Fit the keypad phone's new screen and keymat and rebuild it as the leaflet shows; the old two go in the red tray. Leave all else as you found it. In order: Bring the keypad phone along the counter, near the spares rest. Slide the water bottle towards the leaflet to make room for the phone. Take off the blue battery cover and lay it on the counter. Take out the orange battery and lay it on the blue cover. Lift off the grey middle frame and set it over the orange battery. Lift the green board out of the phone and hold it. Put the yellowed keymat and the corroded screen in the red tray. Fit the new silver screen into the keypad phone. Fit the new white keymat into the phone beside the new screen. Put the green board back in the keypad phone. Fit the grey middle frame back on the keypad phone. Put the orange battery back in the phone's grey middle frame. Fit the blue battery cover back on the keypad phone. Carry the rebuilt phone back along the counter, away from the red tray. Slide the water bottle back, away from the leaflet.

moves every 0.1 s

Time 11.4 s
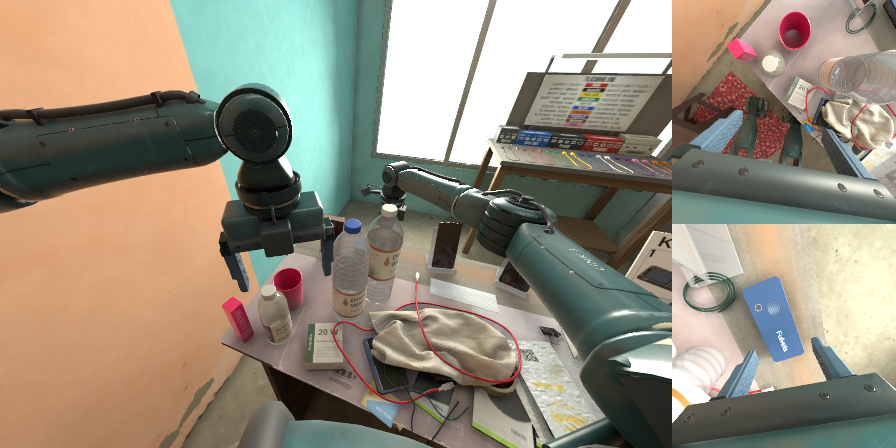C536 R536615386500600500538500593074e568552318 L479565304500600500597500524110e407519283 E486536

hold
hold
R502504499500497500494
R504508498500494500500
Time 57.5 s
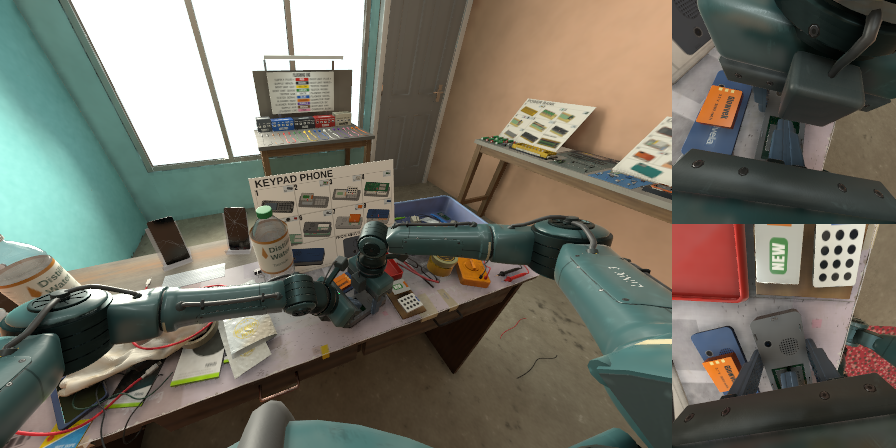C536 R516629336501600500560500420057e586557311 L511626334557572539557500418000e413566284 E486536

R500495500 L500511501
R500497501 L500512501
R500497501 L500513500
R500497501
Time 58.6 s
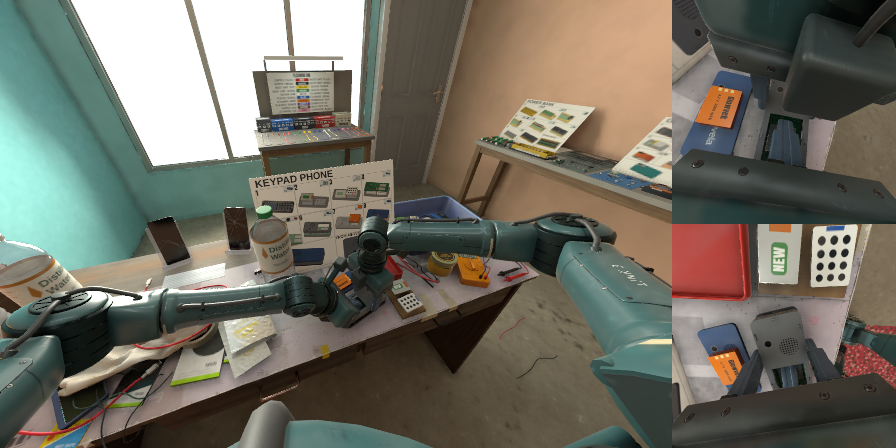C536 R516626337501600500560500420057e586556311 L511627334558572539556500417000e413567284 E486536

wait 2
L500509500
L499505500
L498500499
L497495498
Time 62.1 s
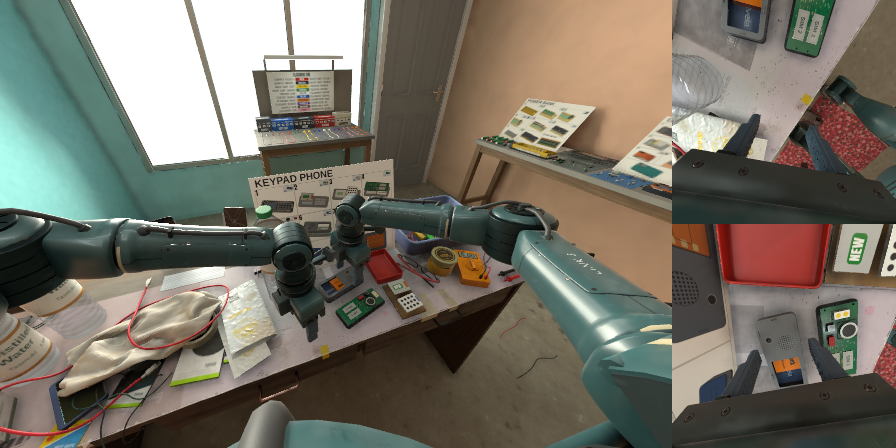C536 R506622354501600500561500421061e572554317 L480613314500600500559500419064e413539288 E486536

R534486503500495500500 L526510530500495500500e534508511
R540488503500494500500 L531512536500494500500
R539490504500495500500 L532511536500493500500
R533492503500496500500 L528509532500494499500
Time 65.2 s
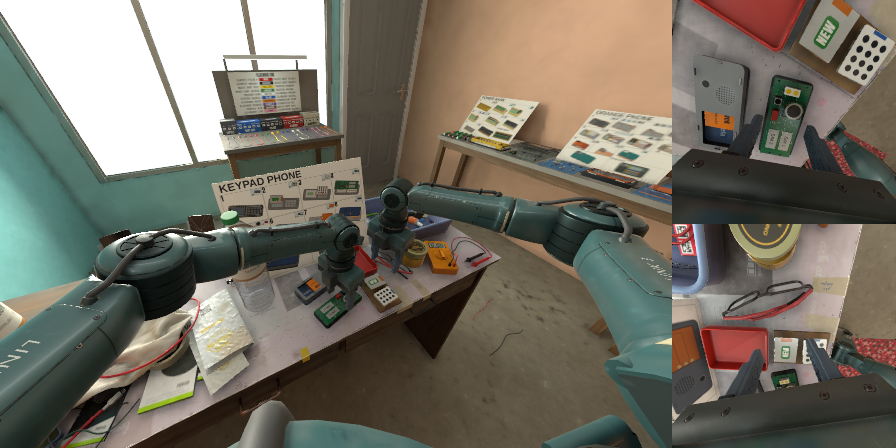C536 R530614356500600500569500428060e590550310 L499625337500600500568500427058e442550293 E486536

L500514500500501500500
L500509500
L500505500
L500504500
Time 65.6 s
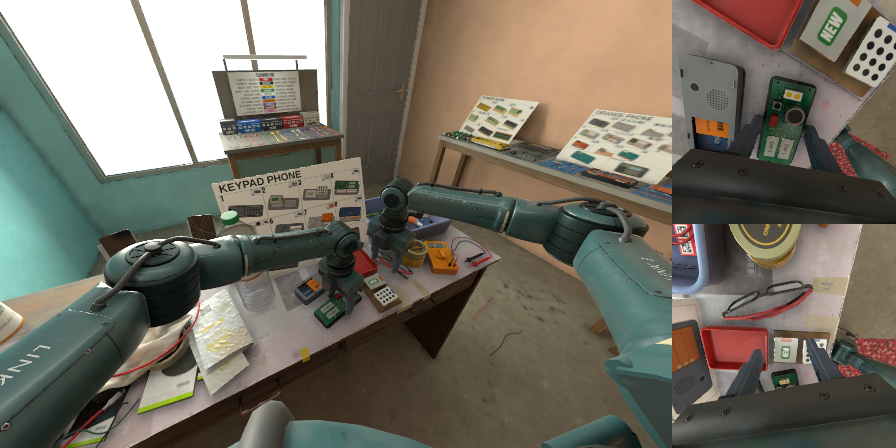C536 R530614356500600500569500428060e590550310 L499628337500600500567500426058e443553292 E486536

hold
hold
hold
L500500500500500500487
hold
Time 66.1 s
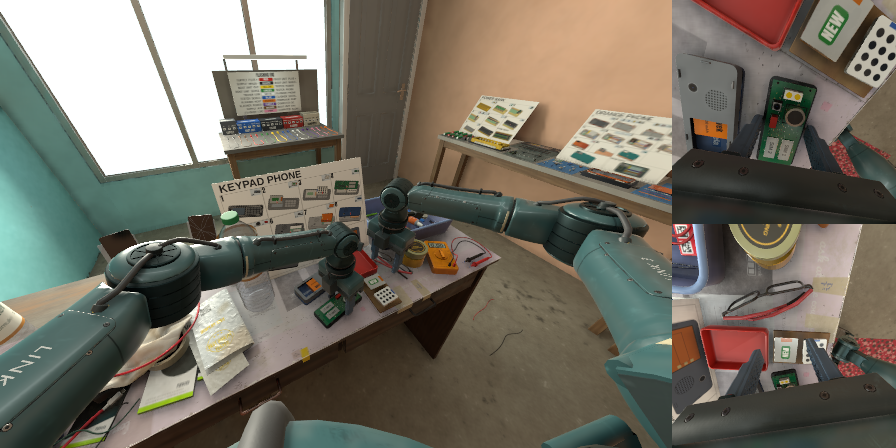C536 R530614356500600500569500428060e590550310 L499629337500600500567500426054e443553292 E486536

hold
hold
L500498500
L500495500500500500495
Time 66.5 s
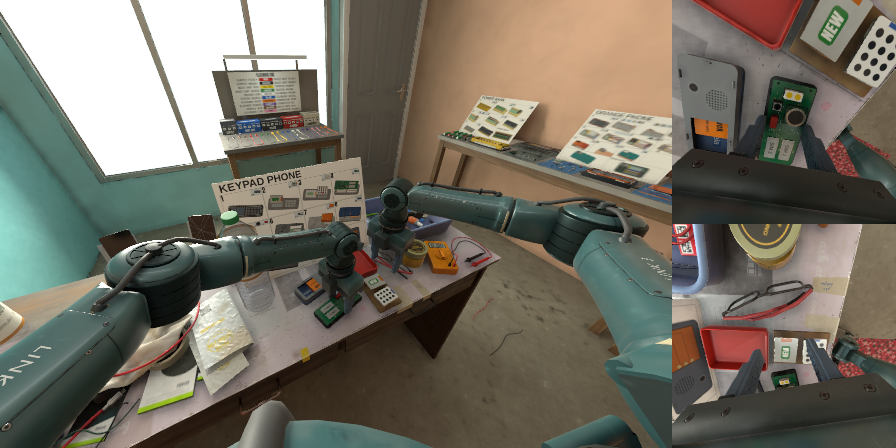C536 R530614356500600500569500428060e590550310 L499628337500600500567500426049e443553292 E486536

L500491500
L499487500
L496486497
L492488493
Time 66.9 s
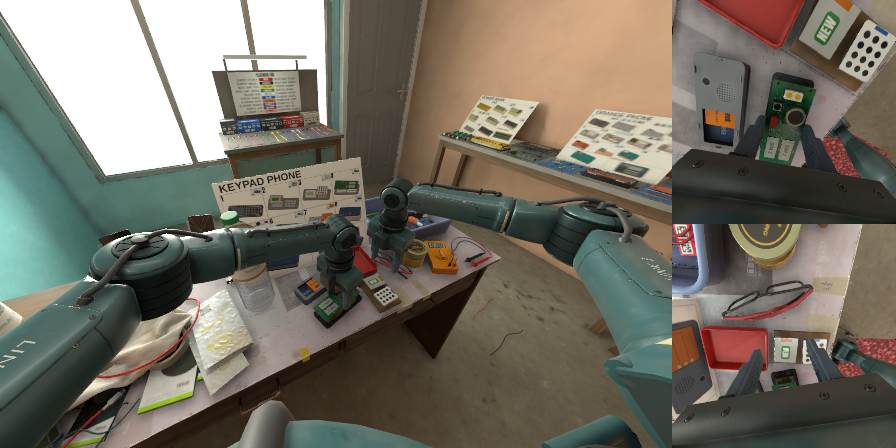C536 R530614356500600500569500428060e590550310 L498623336500600500567500426049e440550293 E486536

R497501498500500500496 L486490488e477488500
R492502495 L480491482
R485503489 L476492478
R477505483 L474492476
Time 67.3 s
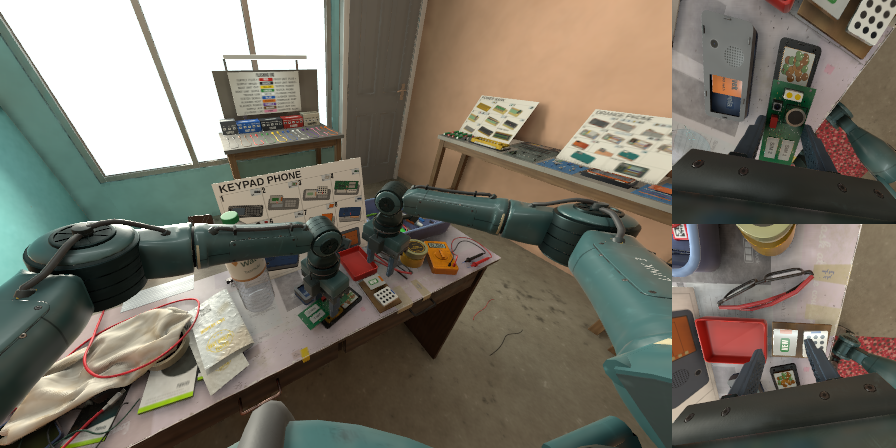C536 R525615353500600500569500428056e589550310 L489619328500600501567500426049e428546292 E486536

R469507478 L472491476
R462509473 L472492475e466488491
R458510471 L472492475
R457510470 L472492475
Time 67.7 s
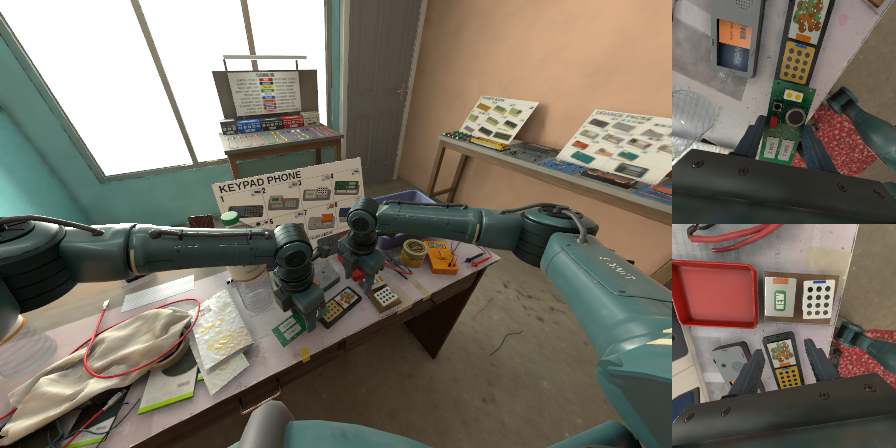C536 R509619341500600501569500428056e581554314 L477616317500600500567500426049e412541288 E486536

R461509472 L472492476
R467507477 L473492476
R475506482e481503505 L475492477
R483504488 L479494481
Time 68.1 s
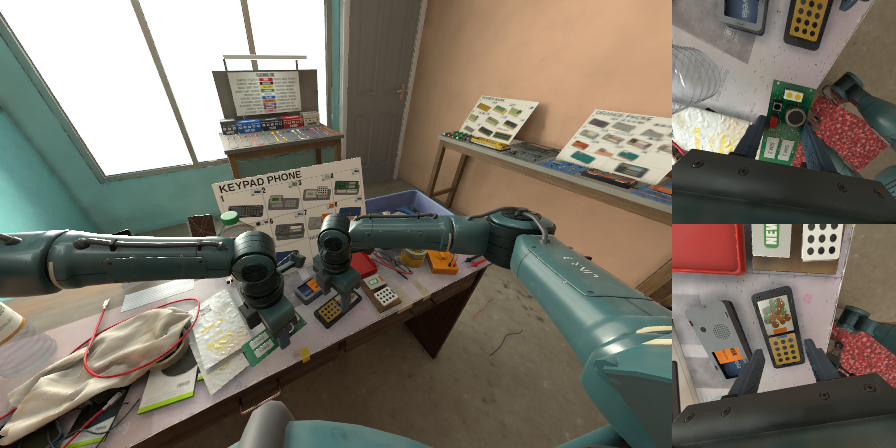C536 R495622331500600501569500428056e570557316 L465612307500600500567500426049e399538282 E486536

R490502494 L484496486e484492489
L489497491e491493493
R500500499 L494498494e493497495
hold
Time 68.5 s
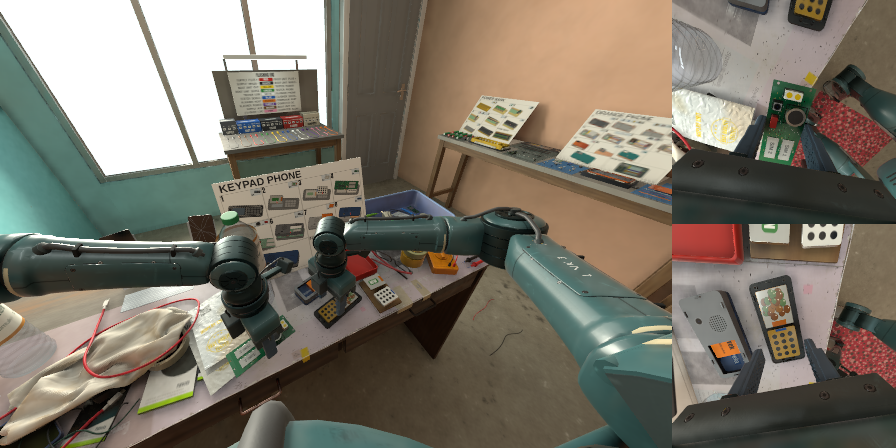C536 R494622330500600501569500428056e568557317 L461611303500600500567500426049e394536278 E486536

hold
R500500501
hold
R500502500499500500494
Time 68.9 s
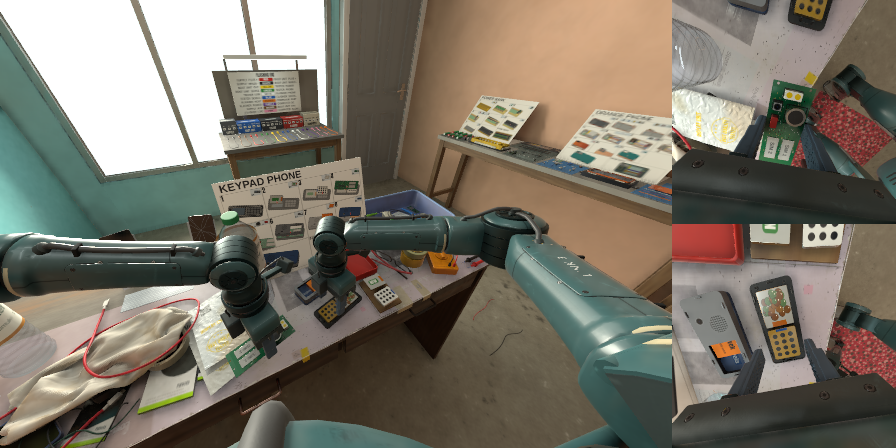C536 R494622330500600500569500428055e568557317 L461611303500600499567500426049e394536278 E486536

R499506499
R499509499
R499512499
R500512500
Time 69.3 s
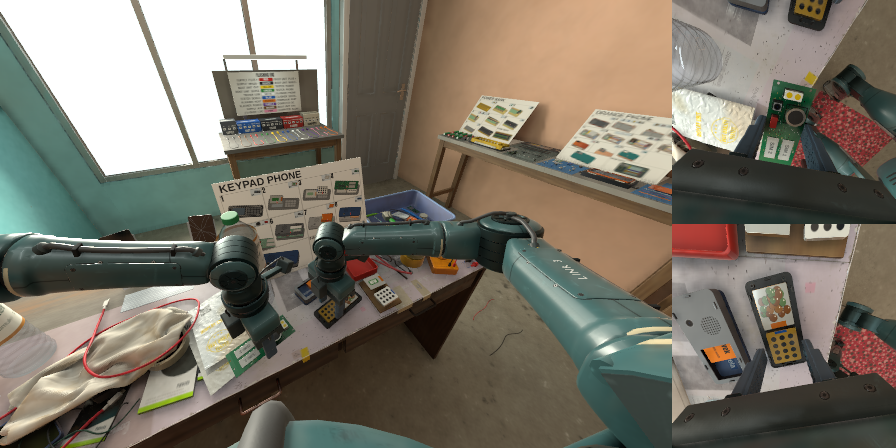C536 R493626330500600500569500428050e568559317 L461611303500600499567500426049e394536278 E486536

R500509500
R500506500
R500505500
R500503500
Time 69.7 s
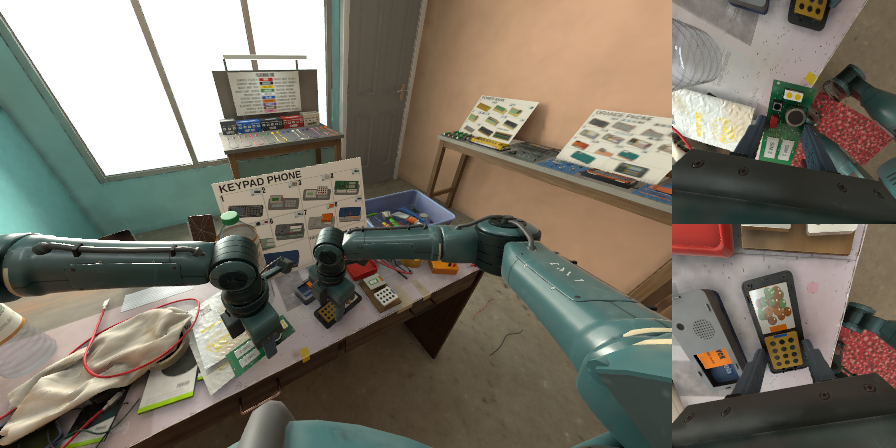C536 R493629330500600500569500428050e567560316 L461611303500600499567500426049e394536278 E486536

hold
hold
R500500500500500500488
hold
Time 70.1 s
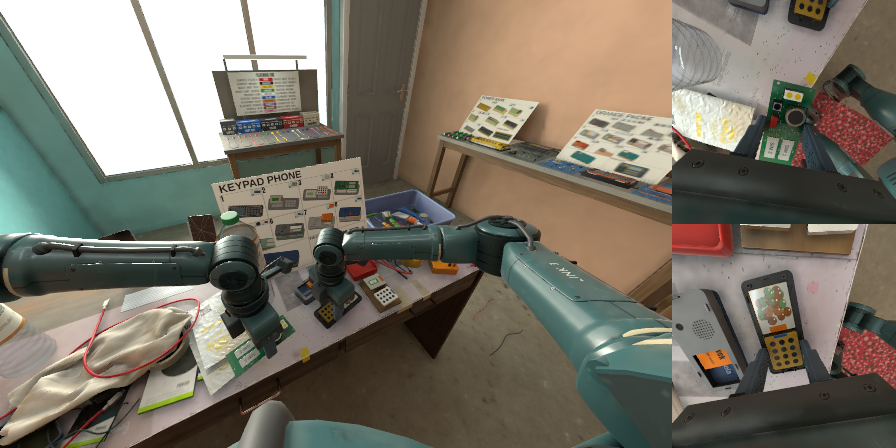C536 R493629330500600500569500428042e567561316 L461611303500600499567500426049e394536278 E486536

hold
hold
R500499500
R500496500500500500496
R501493501
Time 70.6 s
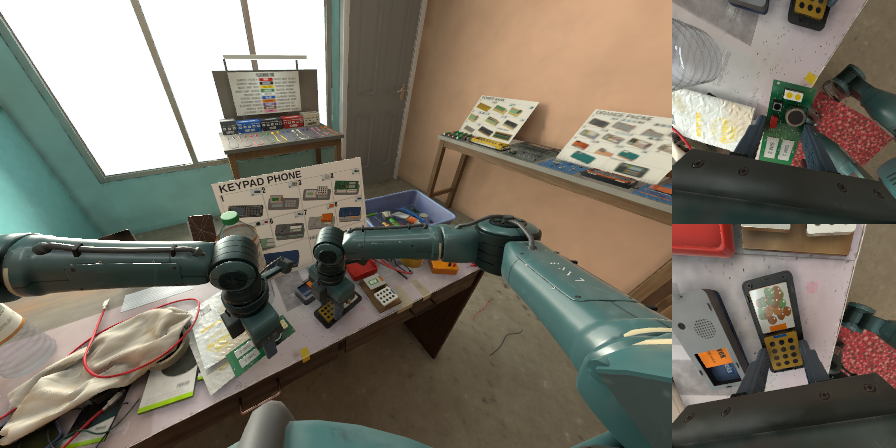C536 R493628330500600500569500428041e567560316 L461611303500600499567500426049e394536278 E486536

R502491502
R506493505
R511496511
R516499515
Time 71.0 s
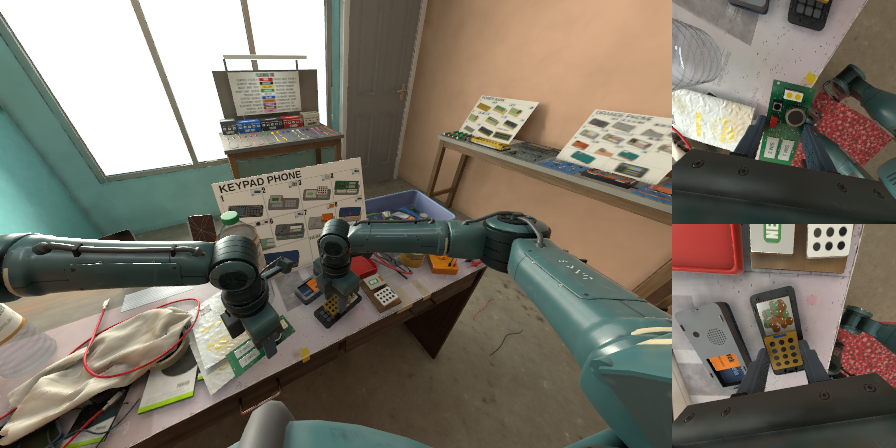C536 R497625334500600500569500428041e570559316 L461611303500600499567500426049e394536278 E486536

R518499518
R517500516
R512501511
R507503506
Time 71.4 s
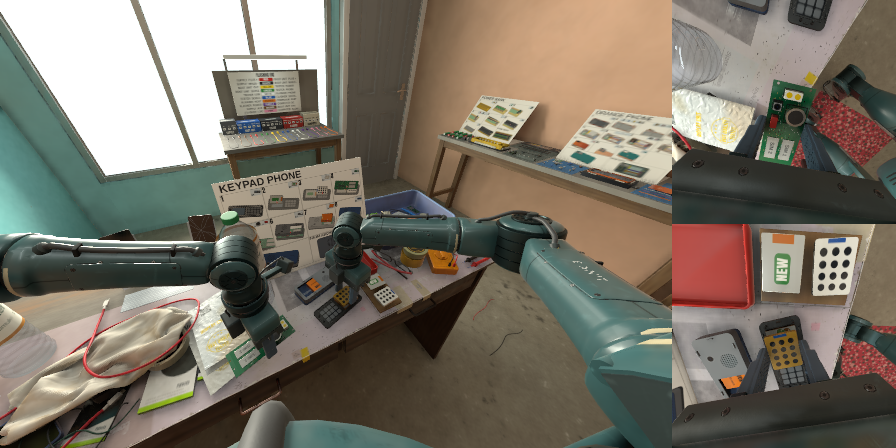C536 R503626339500600499569500428041e574558315 L461611303500600499567500426049e394536278 E486536

R502504503
R500505501
R500505500
R500503499
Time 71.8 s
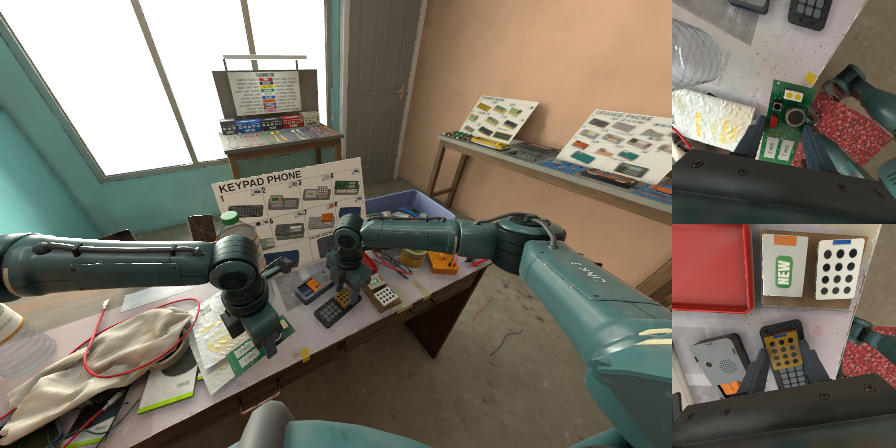C536 R503628340500600499569500428041e574559315 L461611303500600499567500426049e394536278 E486536

hold
hold
hold
R500500500500500500510
R500500500500500500507
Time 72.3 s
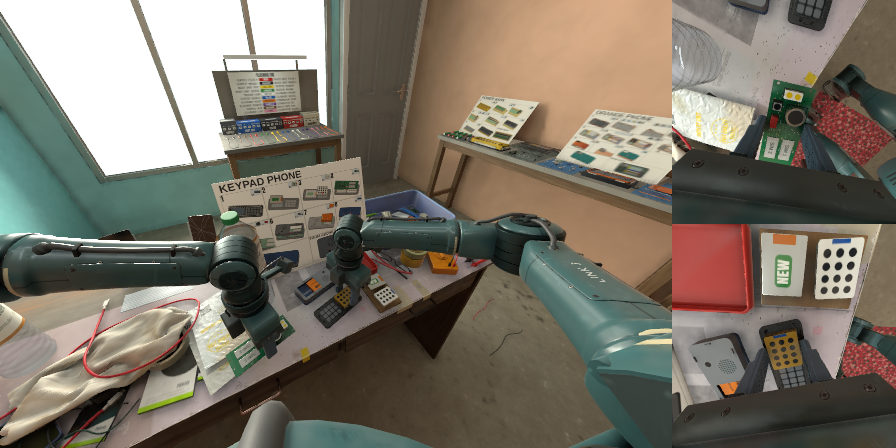C536 R503628340500600499569500428049e574559315 L461611303500600499567500426049e394536278 E486536

hold
hold
R500501500
R500503500
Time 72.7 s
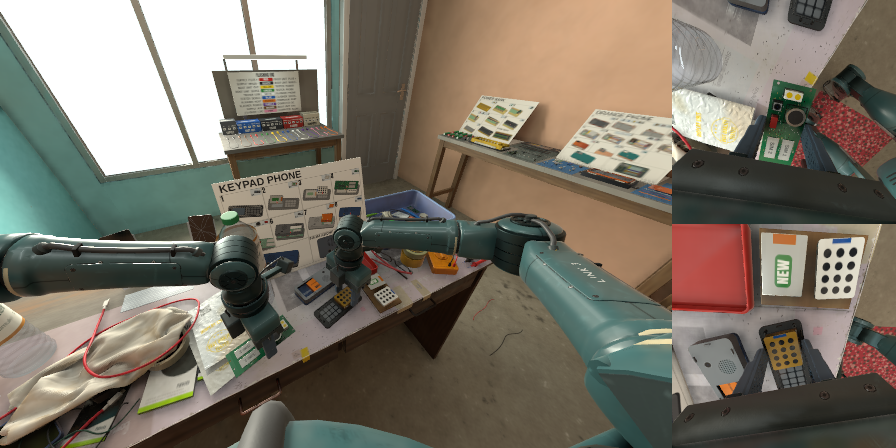C536 R503628340500600499569500428048e574559315 L461611303500600499567500426049e394536278 E486536

R500504500
R500503500
R500502500
hold
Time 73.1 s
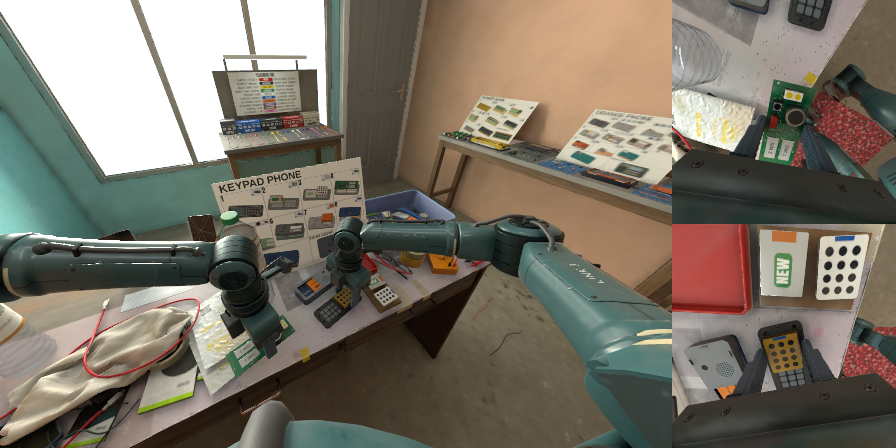C536 R503629340500600499569500428048e574560315 L461611303500600499567500426049e394536278 E486536

hold
R500500500500500500490
hold
hold
hold
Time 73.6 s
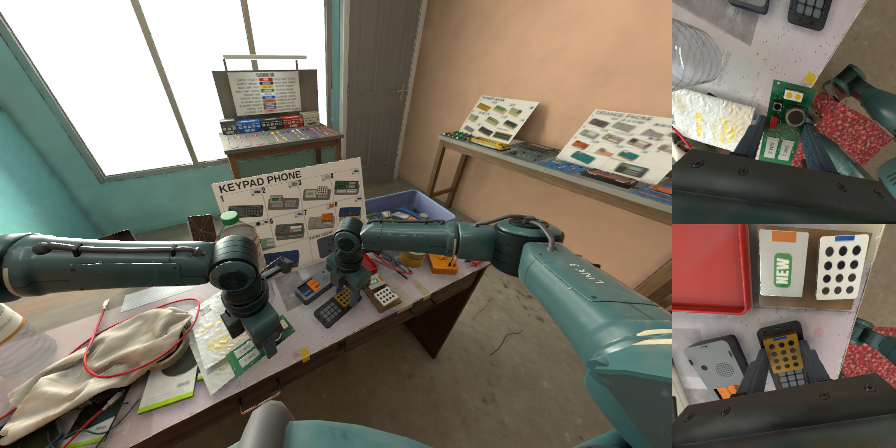C536 R504629340500600499569499428041e574560315 L461611303500600499567500426049e394536278 E486536

R500499501
R500496501500500500495
R500491501
R501487503
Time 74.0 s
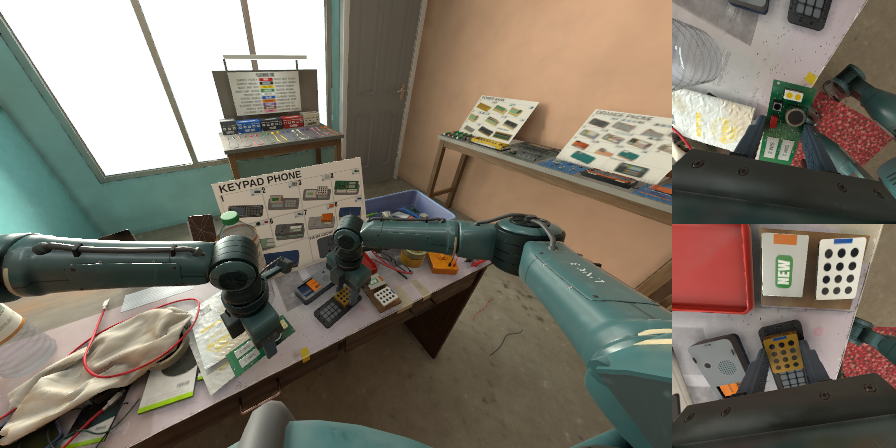C536 R503627340500600499569500428041e574559315 L461611303500600499567500426049e394536278 E486536

R503484508500499500500
R507488519500496500500e501490502
R511492530500493500500e498490503
R514494541500492500500
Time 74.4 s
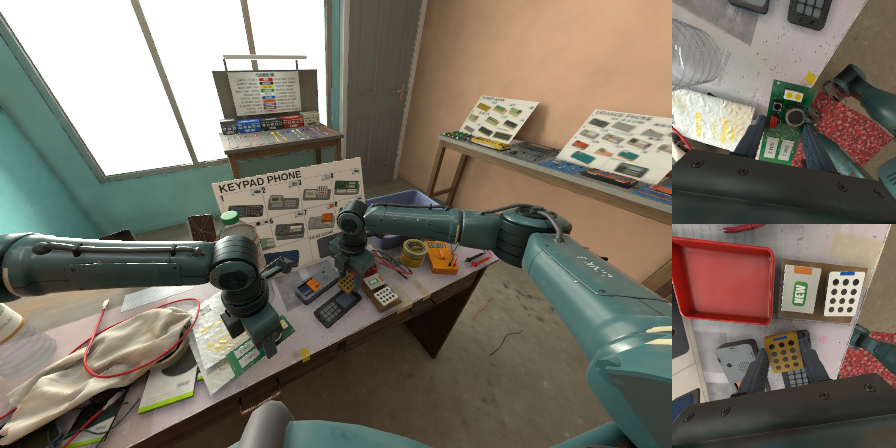C536 R506622348500600499573499432041e574555316 L461611303500600500567500426049e394536278 E486536

R516494548501491500500
R516494545501491500500
R514495539501492500500
R510496528501494500500
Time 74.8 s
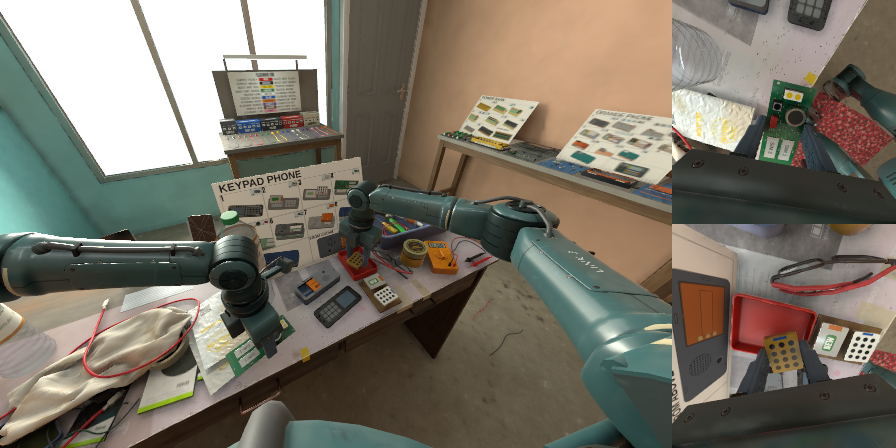C536 R513620367500600499582499442041e569553317 L461611303500600500567500426049e394536278 E486536

R506498517501497500500
R503499508501499500500
hold
hold
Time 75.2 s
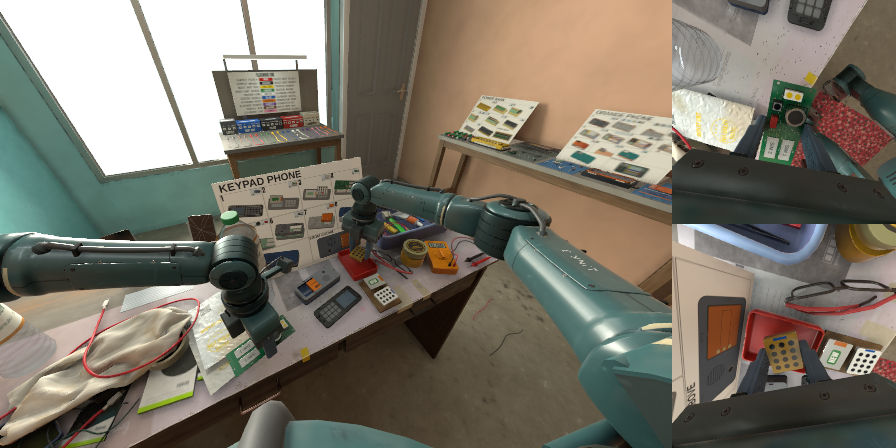C536 R515619372500600500583500445041e567553318 L461611303500600499567500426049e394536278 E486536

R500500500
hold
R499503500
R498508500
R498513501
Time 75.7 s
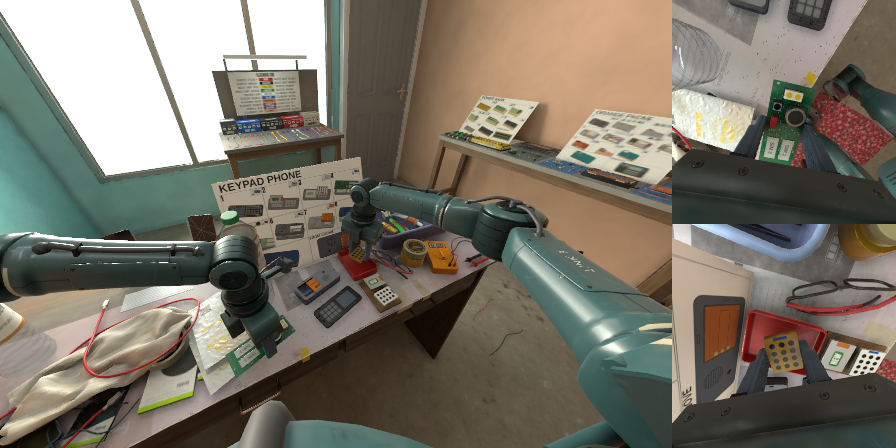C536 R514621372500600500583500445041e567554318 L461611303500600499567500426049e394536278 E486536

R498517501
R499516500
R500513500
R500509501
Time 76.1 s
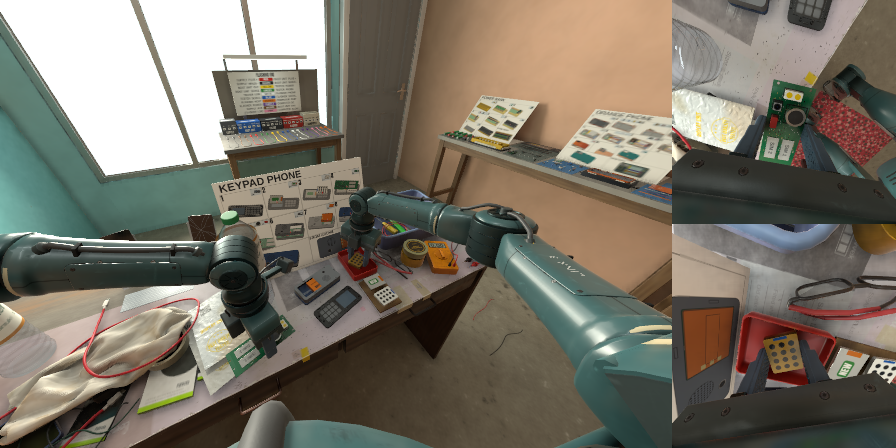C536 R514628372500600500583500445041e565557318 L461611303500600499567500426049e394536278 E486536

R500507500
R500504500
R500503500
hold
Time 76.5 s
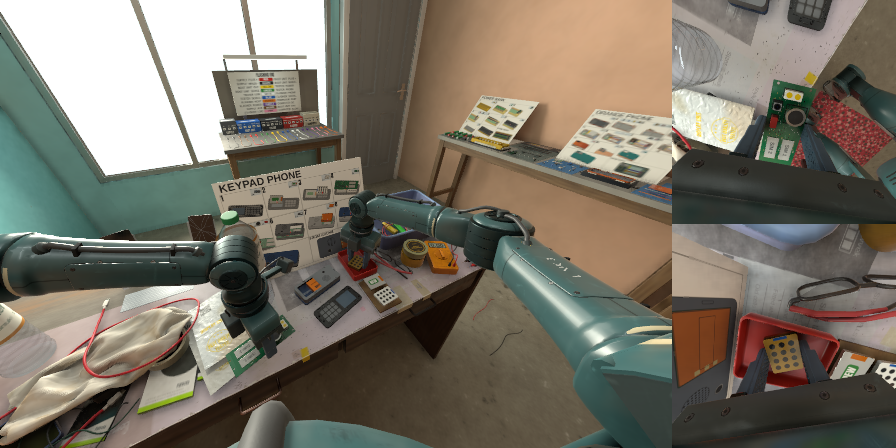C536 R514629372500600500583500445041e564558317 L461611303500600500567500426049e394536278 E486536

hold
R500501500500500500510
R500501500500500500505
hold
hold
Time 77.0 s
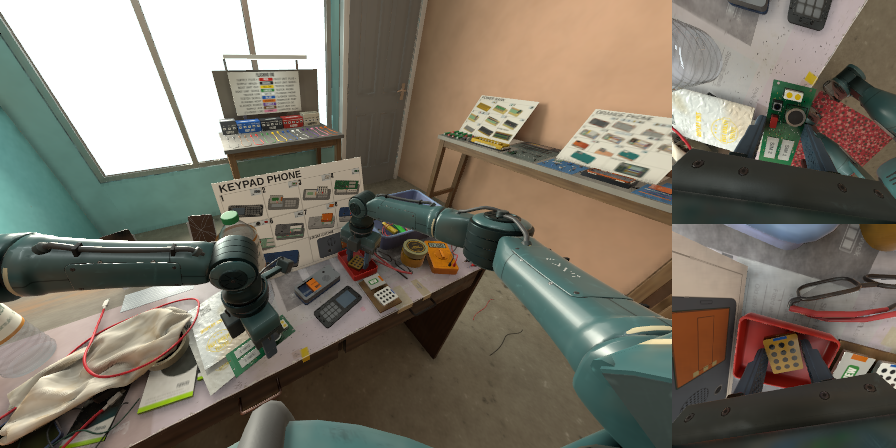C536 R514630372500600499583500445046e564558317 L461611303500600499567500426049e394536278 E486536

R500496500
R500491500
R501485498e507488501
R503479494e513486500
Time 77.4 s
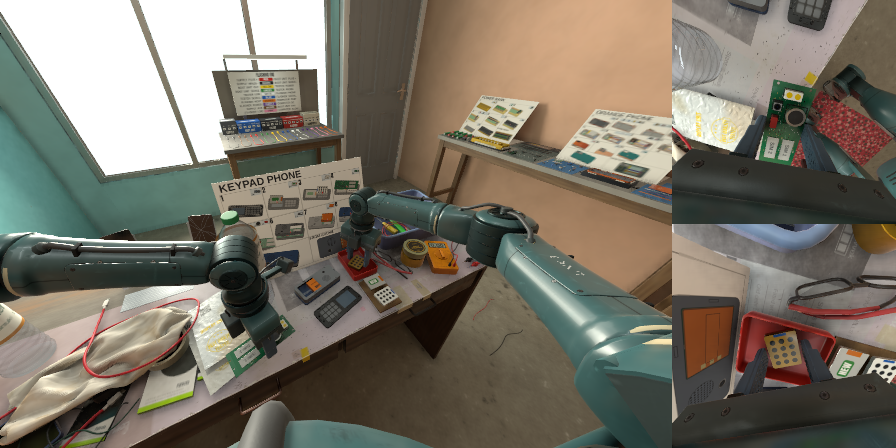C536 R514626372500600500583500445046e565556318 L461611303500600499567500426049e394536278 E486536

R505479491500502500505
R506486490500506500500
R509492485499513500500
R514496477499520500500
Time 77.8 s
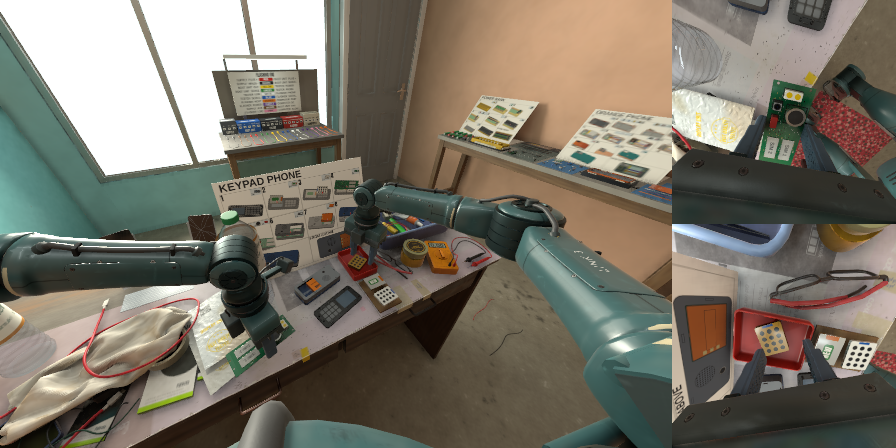C536 R517619367500600500577500436051e573553316 L461611303500600499567500426049e394536278 E486536

R517498471500524500500
R518499470500524500500
R515500474499520500500
R511501481499514500500
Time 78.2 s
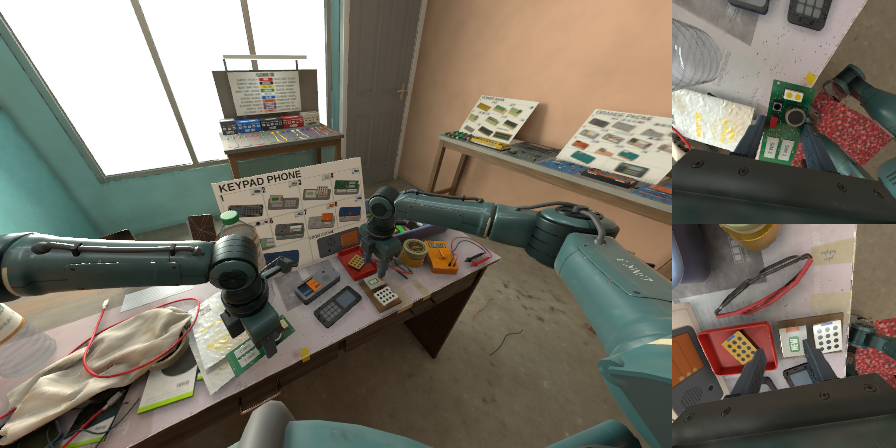C536 R524618355500600501551501414051e586553311 L461611303500600499567500426049e394536278 E486536

R506501489499507500500
R502500496499503500500
hold
hold
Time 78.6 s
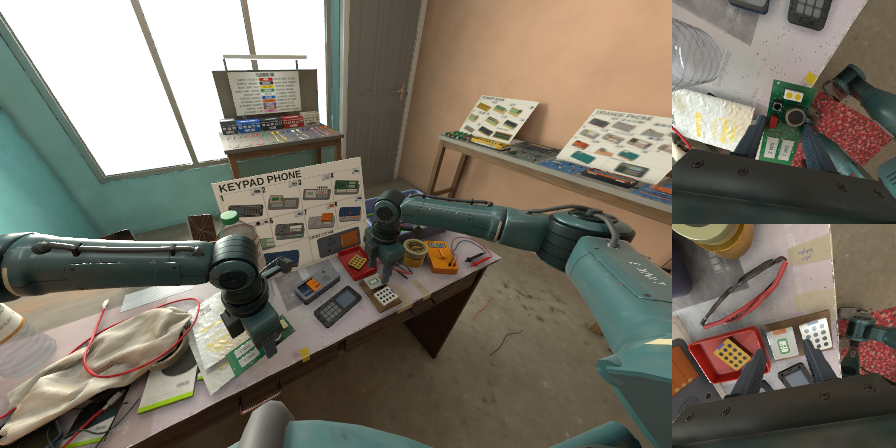C536 R526619352500600500545500411051e589553310 L461611303500600499567500426049e394536278 E486536

hold
hold
hold
R500500501
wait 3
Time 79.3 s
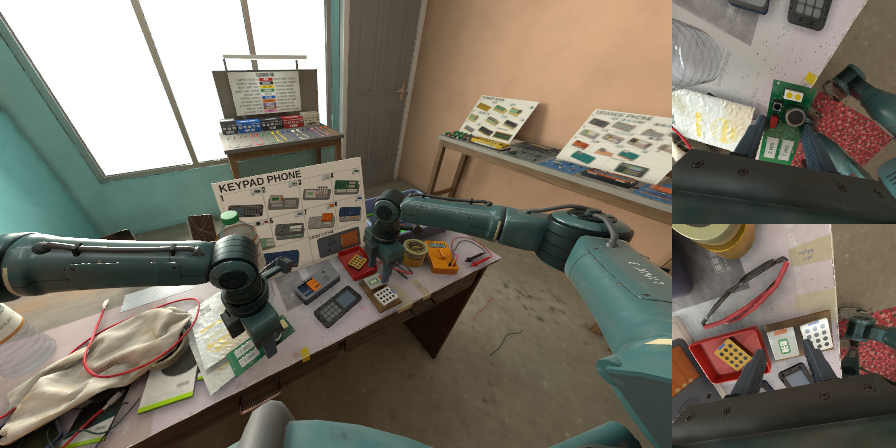C536 R526619352500600500545500411051e588553310 L461611303500600499567500426049e394536278 E486536

R499504500500499500494
R497510500
R497514500500499500500
R497515500
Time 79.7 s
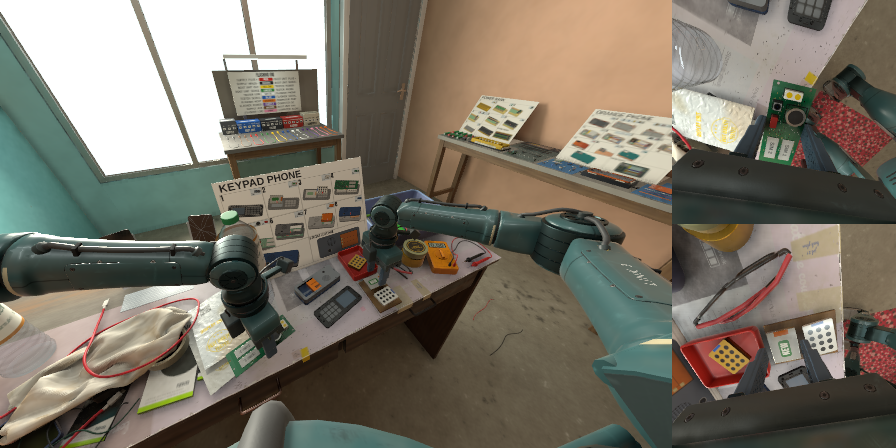C536 R525623352500600500546500411045e587554310 L461611303500600499567500426049e394536278 E486536

R498512500500499500500
R499508500
R500506500
R500504500
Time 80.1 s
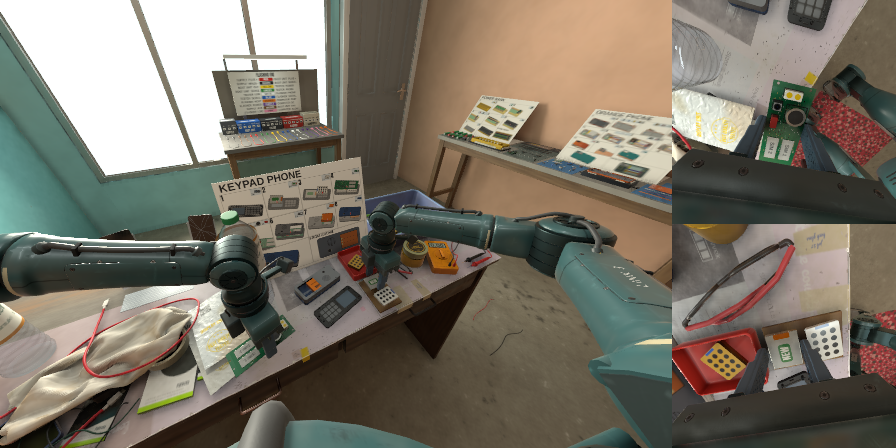C536 R524627352500600500547500412045e586556310 L461611303500600499567500426049e394536278 E486536

R500502500
hold
hold
R500500500500500500493
hold
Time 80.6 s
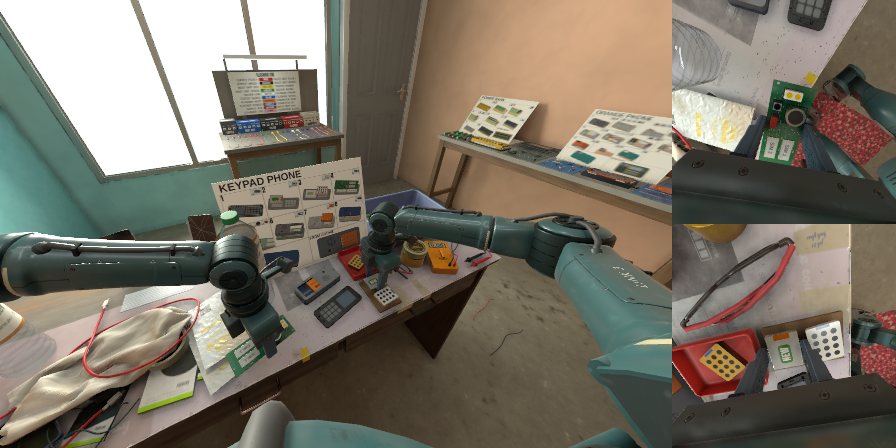C536 R524627352500600500547500412042e586557310 L461611303500600499567500426049e394536278 E486536

hold
hold
R500499500500500500496
R500496500e502494500
R500492500
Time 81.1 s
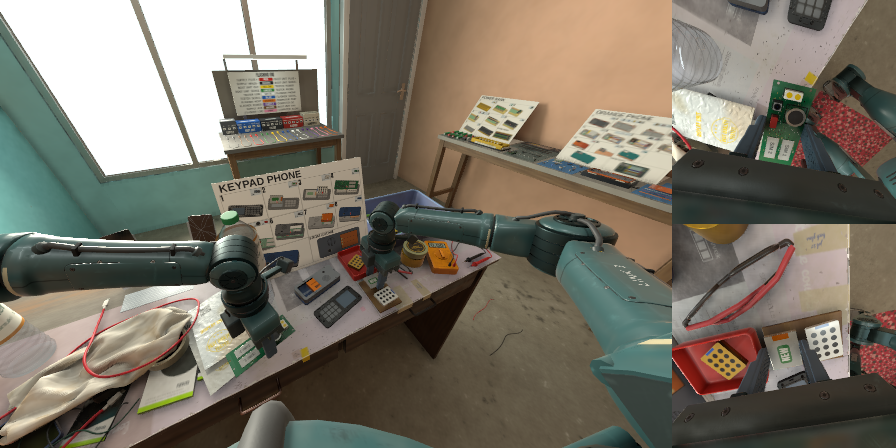C536 R524626352500600500547500412041e586556311 L461611303500600499567500426049e394536278 E486536

R500488499
R499486499500501500500
R498490499500507500500
R497495499500514500500
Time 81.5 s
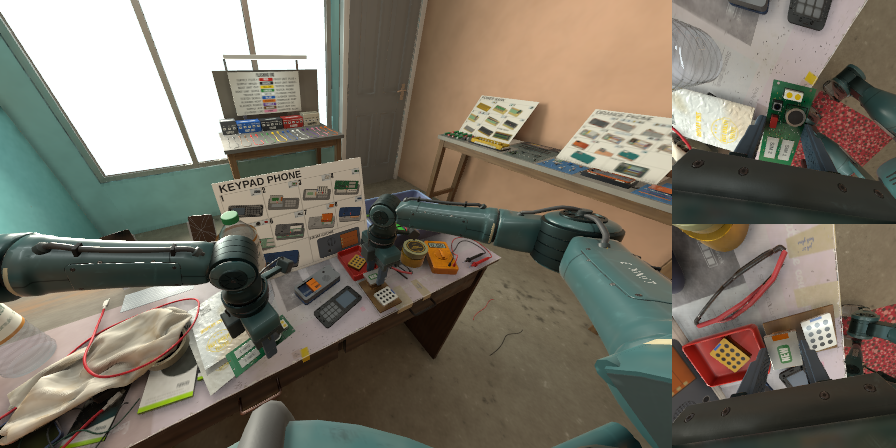C536 R524621352500600500540500408041e587554311 L461611303500600499567500426049e394536278 E486536

R495499497500522500500
R492501495499530500500
R491501495499535500500
R491501495500537500500
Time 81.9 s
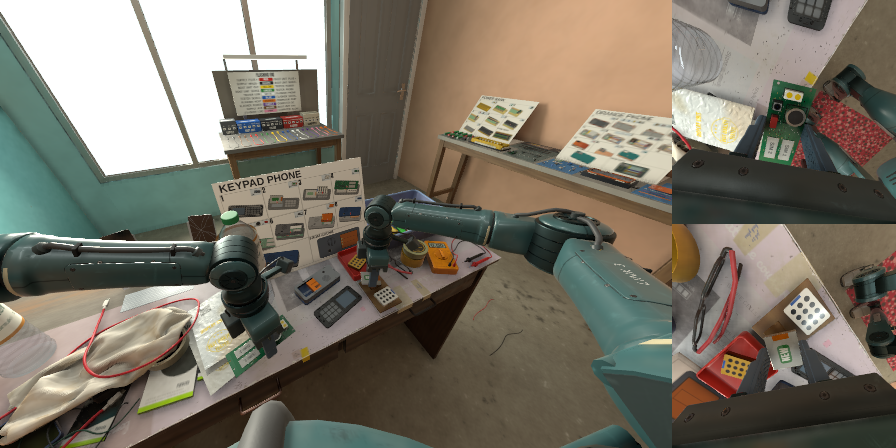C536 R520621350500600500494500400041e585555311 L461611303500600499567500426049e394536278 E486536

R491501495500535500500e495502502
R492501495499532500500e496500502
R493501496499529500500
R492501495500528500500
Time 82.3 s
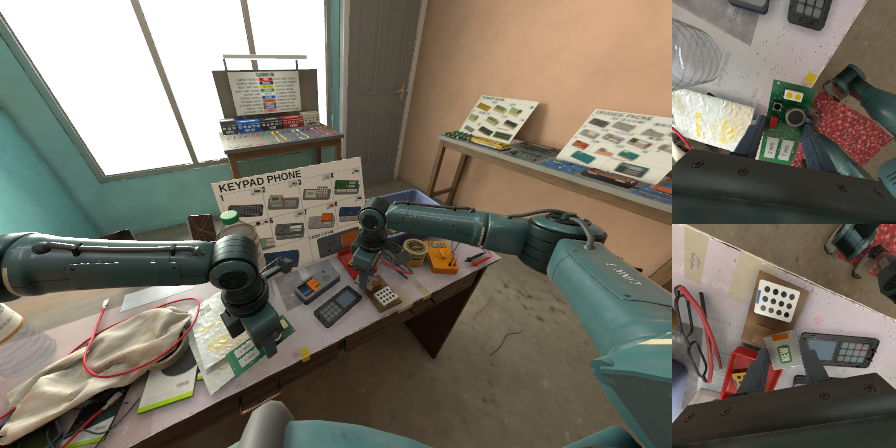C536 R517621348500600500449500414041e584556312 L461611303500600499567500426049e394536278 E486536

R491500494500531500500
R490501494500536500500
R490501494499539500500
R490501495499538500500
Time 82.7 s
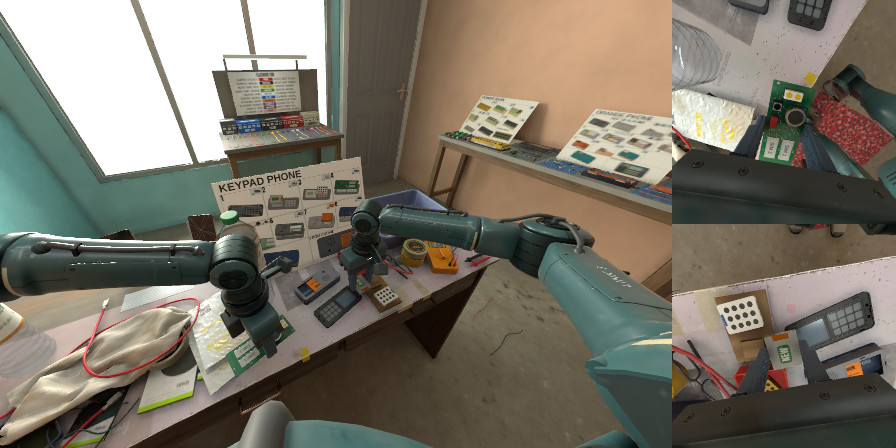C536 R513622345500600500412500453041e581558312 L461611303500600499567500426049e394536278 E486536

R491501495500533500500e495503501
R491501495500529500500e496501501
R492501496500529501500
R493501496500531500500
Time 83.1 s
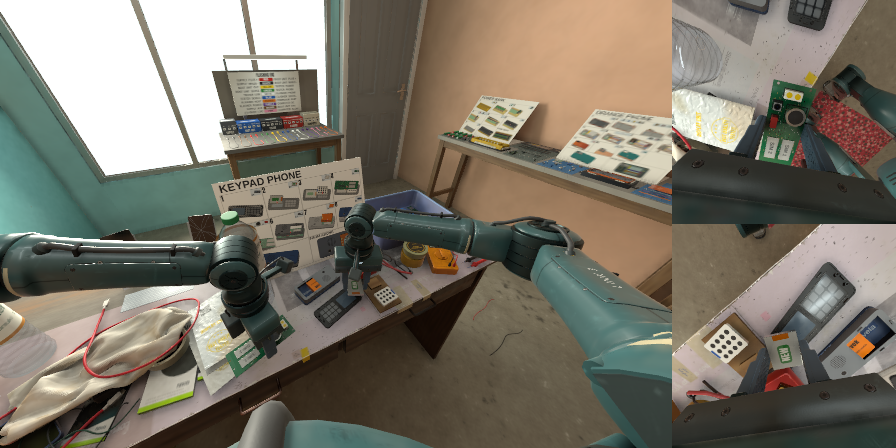C536 R509623343499600500400499498041e579560313 L461611303500600499567500426049e394536278 E486536

R492500495500534500500
R491501495500537500500
R491501495499536500500
R492501495499534500500e494503501
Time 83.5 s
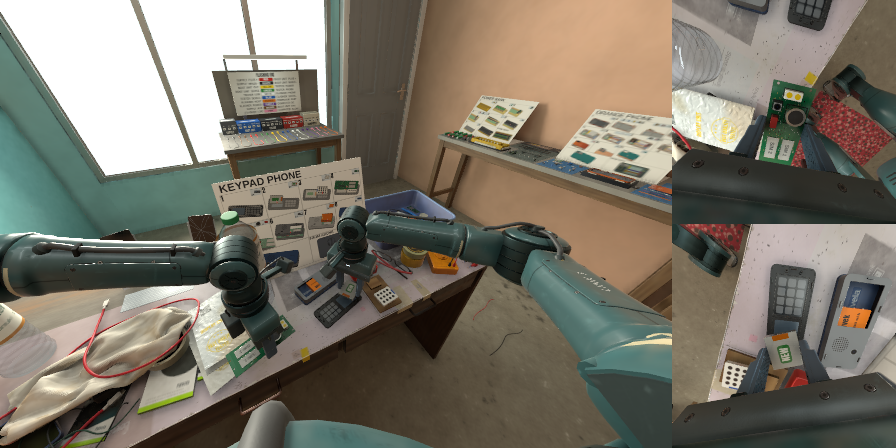C536 R505623341500600500413500550041e576563313 L461611303500600499567500426049e394536278 E486536

R495501496500527500500
R497501498500519500500
R498503499500510500500
R498505499
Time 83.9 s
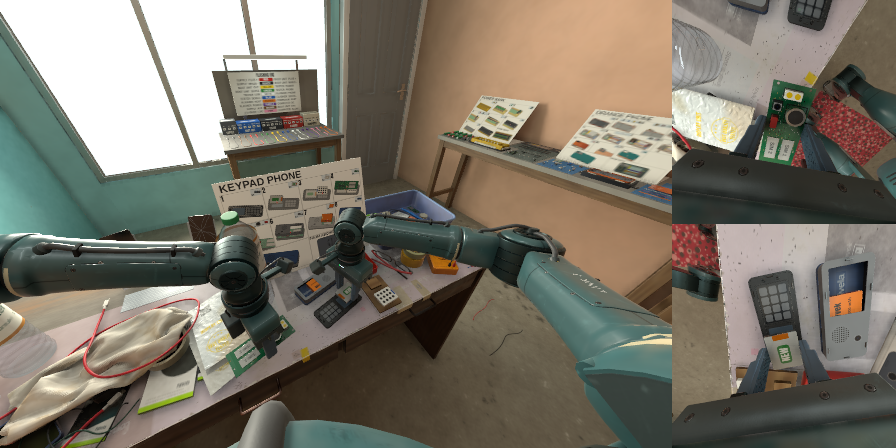C536 R504624340500600500428500569041e575564313 L461611303500600499567500426049e394536278 E486536

R499505499
R499504500
hold
hold
hold
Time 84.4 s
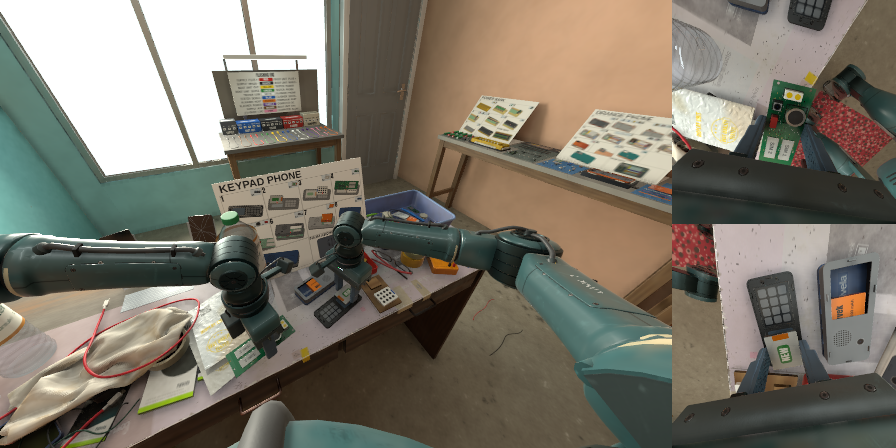C536 R503625340500600500428500569041e575565313 L461611303500600499567500426049e394536278 E486536

R500501499500503500500
R500503498500504501500
R500504499
R500504500500501500500
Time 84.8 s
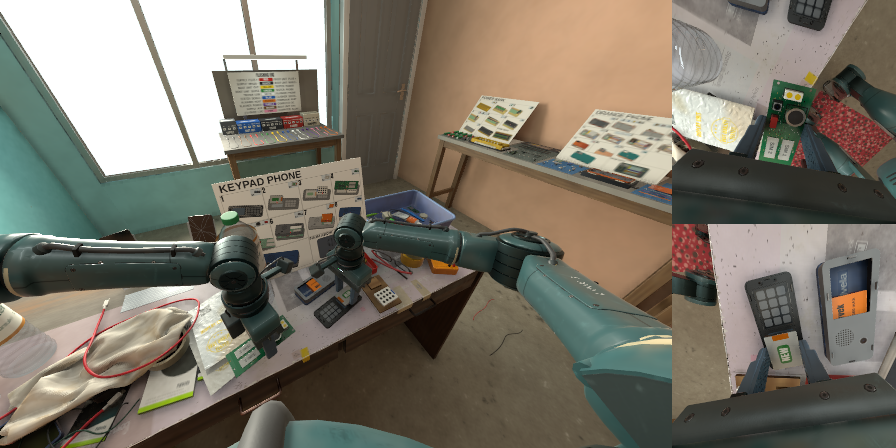C536 R503626339499600500430499572041e575566312 L461611303500600499567500426049e394536278 E486536

R500504500
R500504500
R500504500
R500504500
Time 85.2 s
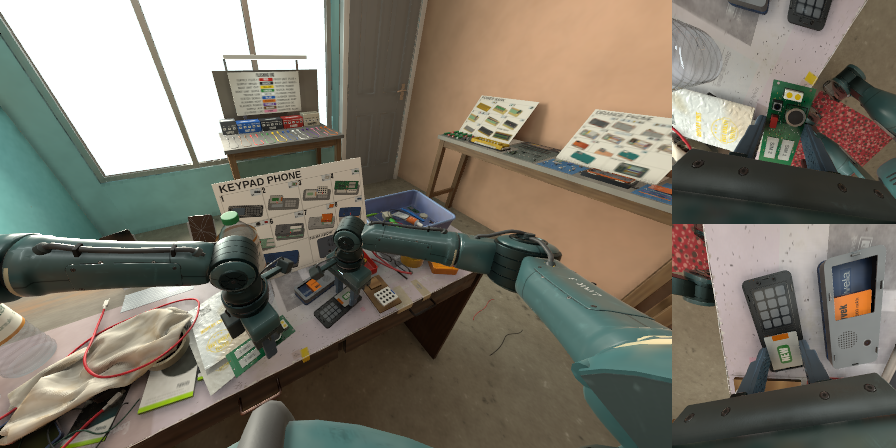C536 R503628339499600500431499572041e575566312 L461611303500600499567500426049e394536278 E486536

R500504500
R500503500
R500502500
hold
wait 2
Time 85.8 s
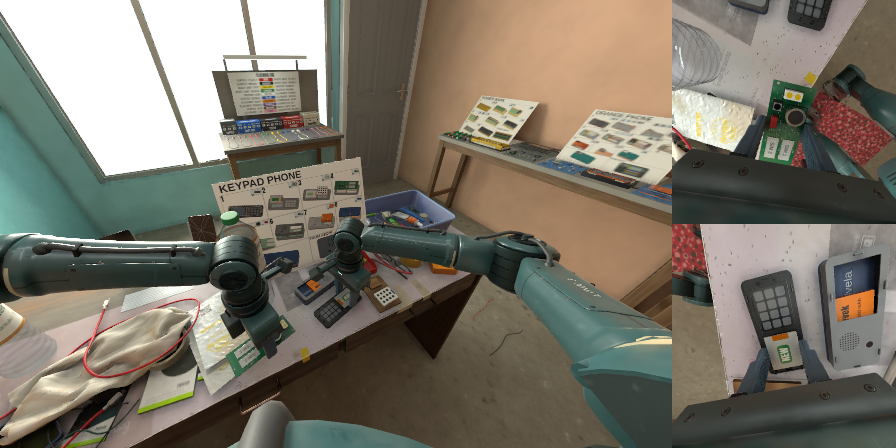C536 R503629339499600500431499572041e574567312 L461611303500600500567500426049e394536278 E486536

R500500500500500500510
R500500500500500500509
hold
hold
